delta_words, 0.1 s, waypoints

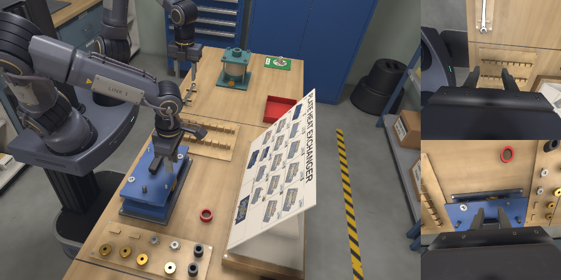R -86 618 572, 0 100 0, -24 0 -97, 31. L -69 553 954, 0 100 0, 97 0 -24, 50. Base. Camera 756, 3 67 74, 100 -4 0

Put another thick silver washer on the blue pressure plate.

R left 5 down 1 near 34 tipaway 0 L down 1 tipaway 0 B501501499
